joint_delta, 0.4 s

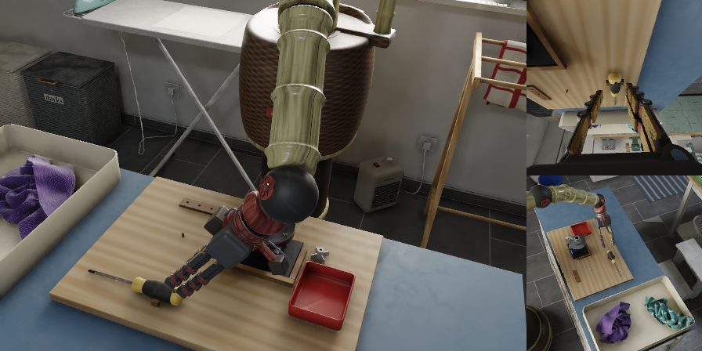R joints -20 66 19 43 -39 67 124, 791 103 106, 6 -59 -80, 99 10 0, 46. Torso joints 412. Camera 1292 458 759, -74 -33 -59, -44 90 4

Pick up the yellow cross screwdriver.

R503506500497498495499500
